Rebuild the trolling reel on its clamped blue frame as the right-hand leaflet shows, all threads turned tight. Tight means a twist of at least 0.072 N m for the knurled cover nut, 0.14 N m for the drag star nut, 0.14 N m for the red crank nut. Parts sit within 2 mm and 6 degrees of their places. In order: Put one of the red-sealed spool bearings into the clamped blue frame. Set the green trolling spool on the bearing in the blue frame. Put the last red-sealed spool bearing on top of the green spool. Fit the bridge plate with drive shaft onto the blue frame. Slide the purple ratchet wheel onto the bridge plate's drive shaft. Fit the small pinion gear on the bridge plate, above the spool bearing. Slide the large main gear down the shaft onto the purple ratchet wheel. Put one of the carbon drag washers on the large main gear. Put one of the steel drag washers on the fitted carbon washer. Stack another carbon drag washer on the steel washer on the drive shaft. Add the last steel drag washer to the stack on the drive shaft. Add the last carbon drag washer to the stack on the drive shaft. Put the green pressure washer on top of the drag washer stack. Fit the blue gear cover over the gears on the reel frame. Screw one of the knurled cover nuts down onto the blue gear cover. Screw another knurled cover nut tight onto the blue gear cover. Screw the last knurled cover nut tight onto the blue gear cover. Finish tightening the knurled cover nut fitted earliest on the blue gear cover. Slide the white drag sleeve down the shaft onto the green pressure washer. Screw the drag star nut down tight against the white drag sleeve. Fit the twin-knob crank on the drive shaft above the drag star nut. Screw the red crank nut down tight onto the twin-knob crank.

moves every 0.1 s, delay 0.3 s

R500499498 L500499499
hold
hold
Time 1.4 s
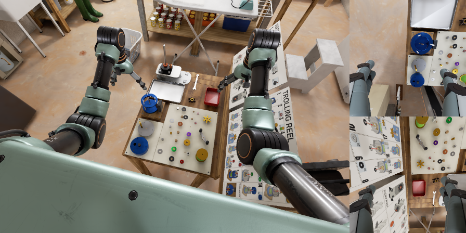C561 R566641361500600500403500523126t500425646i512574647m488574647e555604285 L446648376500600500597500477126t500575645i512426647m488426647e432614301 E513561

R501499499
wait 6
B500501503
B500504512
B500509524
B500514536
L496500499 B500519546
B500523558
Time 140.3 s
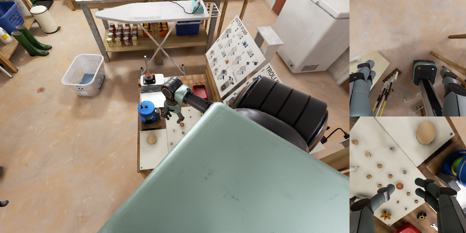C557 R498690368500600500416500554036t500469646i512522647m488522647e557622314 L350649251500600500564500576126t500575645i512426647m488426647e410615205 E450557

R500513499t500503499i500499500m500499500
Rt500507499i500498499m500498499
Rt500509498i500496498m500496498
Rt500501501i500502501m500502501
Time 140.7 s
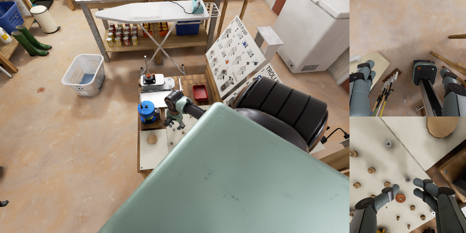C557 R499703367500600500415500553024t500476645i512518646m488518646e553624311 L350649251500600500564500576126t500575645i512426647m488426647e410615205 E450557

R501500499m500503501
R501505499500499500500i500504501
R501510499
R500511499t500499500m500501500
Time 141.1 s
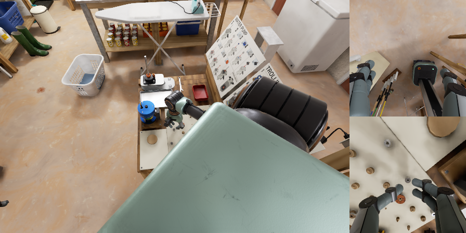C557 R500703367500600500415500553021t500480645i512519647m488519646e553624311 L350649251500600500564500576126t500575645i512426647m488426647e410615205 E450557

R500510499
R500506499500500500500
R501503499
hold
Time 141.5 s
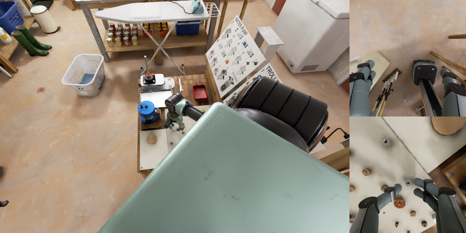C557 R499708367500600500415500553024t500479646i512520646m488520646e551625311 L350649251500600500564500576126t500575645i512426647m488426647e410615205 E450557

R501500499
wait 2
Rt500504500i500496500m500496500
Rt500505500m500495500
Rt500505500i500496500
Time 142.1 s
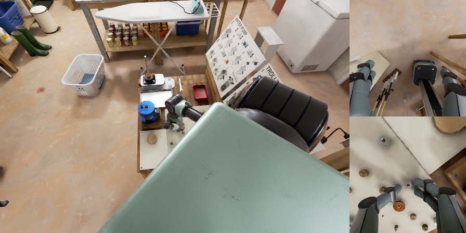C557 R500709367500600500415500553022t500480646i512519646m488519646e550625311 L350649251500600500564500576126t500575645i512426647m488426647e410615205 E450557

Rt500505500i500496500m500495500
Rt500505500i500496500m500495500
Rt500505500i500496500m500495500
Rt500505500i500496500m500495500
Rt500501500i500498500m500495500
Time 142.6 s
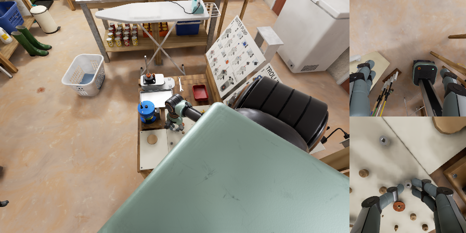C557 R499709367500600500415500553012t500485646i512515646m488514647e550625311 L350649251500600500564500576126t500575645i512426647m488426647e410615205 E450557

Ri500501500m500495500
Rt500502500i500499500m500498500
Rt500505498i500496499m500499499
Rt500507497i500494498m500498498
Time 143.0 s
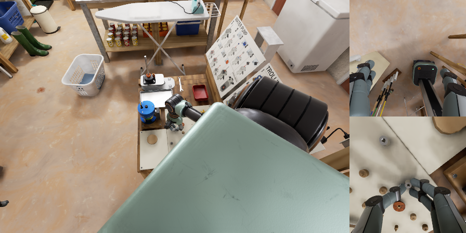C557 R499709367500600500415500553005t500488646i512513647m488508647e550625311 L350649251500600500564500576126t500575645i512426647m488426647e410615205 E450557

hold
Ri500493498m500498499
R500498500
R500492500
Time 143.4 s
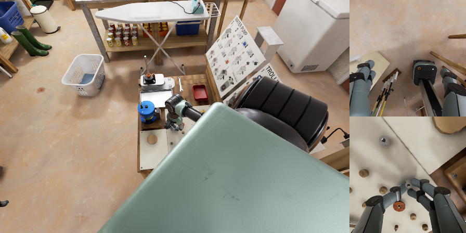C557 R500709367500600500415500553002t500491645i512513647m488505645e550625311 L350649251500600500564500576126t500575645i512426647m488426647e410615205 E450557

R500484500500498500500
R498472500500494500500
R494461501500490500500
R485453503500485500500
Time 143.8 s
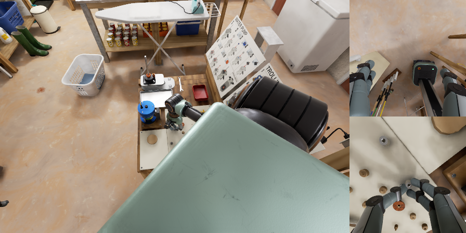C557 R499706367500600500414500552001t500491645i512513647m488504645e552625311 L350649251500600500564500576126t500575645i512426647m488426647e410615205 E450557

R476450505500480500500
R466454508499477500500
R457460510499475500500
R451469512500475500500
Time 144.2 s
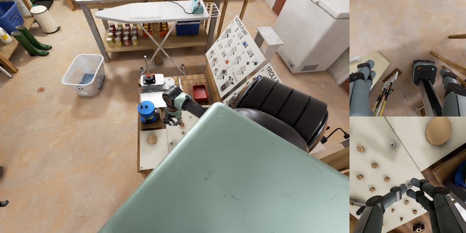C557 R495691368500600500407500537001t500491645i512513647m488504645e552623315 L350649251500600500564500576126t500575645i512426647m488426647e410615205 E450557

R447476512500476500500
R448484511500479500500
R452491510500483500500
R464498508501488500500
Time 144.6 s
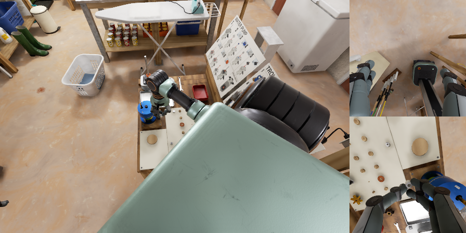C557 R477676373500600500400500502001t500491645i512513647m488504645e532623319 L350649251500600500564500576126t500575645i512426647m488426647e410615205 E450557

R476502505501493500500t500504499i500492497
R490503502
R497500500500499501500
hold
